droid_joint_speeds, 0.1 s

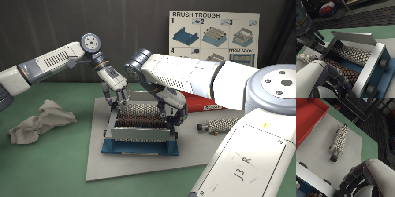R joints 119 36 -114 99 86 -108 135, 549 -262 117, 0 0 -100, 14 -99 0, 21, tips 15 28 123, 21 64 125, 4 65 124, -13 62 122, -28 65 110. L joints 91 6 -72 51 113 -90 -65, 590 -55 116, -1 0 -100, 40 92 0, 22, tips 16 -28 124, 21 -66 125, 4 -65 125, -12 -62 122, -27 -64 110. Torso joints 574. Base. Camera 77 -231 507, 82 9 -56, 13 -99 4

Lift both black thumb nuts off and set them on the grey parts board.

[0.09, 0.55, 0.08, 0.66, -0.70, 0.73, -1.37, 0.95, 0.000, 0.000, 0.000, 0.000, 0.000, 0.000, 0.000, 0.000, 0.000, 0.000, 0.000, 0.000, 0.000, 0.000, 0.000, 0.02, 0.54, -0.21, 1.17, -0.65, 1.02, 2.21, 0.95, 0.000, 0.000, 0.000, 0.000, 0.000, 0.000, 0.000, 0.000, 0.000, 0.000, 0.000, 0.000, 0.000, 0.000, 0.000, 0.001, 0.000, 0.000, 0.00]
